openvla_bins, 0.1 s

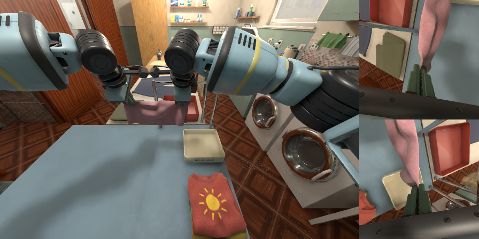R 9 -67 462, 1 41 91, 0 -91 41, 2. L -186 -68 463, 1 40 92, -1 92 -40, 2. Base. Head 0 39. Camera 1349, 0 -78 -63

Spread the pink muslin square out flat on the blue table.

121 137 131 125 128 128 12 120 136 131 126 128 128 0 128 128 128 128 128
